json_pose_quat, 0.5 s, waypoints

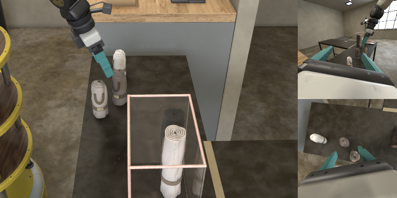R 616 -132 163, 32 13 -94, 38 -93 0, 80. L 547 221 238, 59 -81 -7, -78 -55 -29, 110. Camera 694 -1105 770, 5 80 -60, 100 -5 2
{"right": {"position": [0.616, -0.132, 0.163], "rotation": [0.035, -0.966, -0.189, -0.170], "gripper": 0.080}, "left": {"position": [0.547, 0.221, 0.238], "rotation": [0.215, 0.595, -0.425, 0.647], "gripper": 0.110}}

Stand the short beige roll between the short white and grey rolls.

{"right": {"position": [0.582, -0.172, 0.161], "rotation": [0.034, -0.966, -0.206, -0.155]}, "left": {"position": [0.547, 0.220, 0.238], "rotation": [0.214, 0.595, -0.425, 0.647]}}
